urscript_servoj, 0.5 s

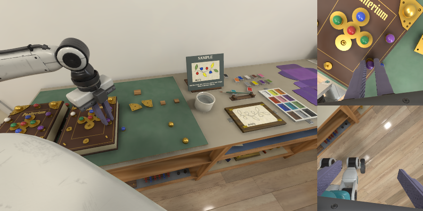R joints 152 67 -115 118 -54 108 -119, 311 -309 295, 0 0 -100, -17 -98 0, 128. L joints 112 87 -107 133 94 -92 129, 310 352 94, 1 0 -100, 99 -10 1, 18. Torso joints 326. Base. Head 27 46. Camera 142 37 476, 62 32 -72, 46 -89 0
servoj([2.6503, 1.1691, -2.0067, 2.0551, -0.9462, 1.8878, -2.0694]) # right
rq_move(0) # right
servoj([1.9474, 1.5253, -1.8692, 2.3136, 1.6329, -1.6125, 2.2531]) # left
rq_move(220) # left
set_torso([0.326])
set_base([0.000, 0.000, 0.0000])
set_head([0.4727, 0.8029])

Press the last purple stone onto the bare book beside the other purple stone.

servoj([2.6498, 1.1682, -2.0067, 2.0543, -0.9460, 1.8875, -2.0694]) # right
servoj([1.9231, 1.5275, -1.8831, 2.3154, 1.6059, -1.5853, 2.2519]) # left
rq_move(255) # left
set_base([0.000, 0.000, -0.0004])
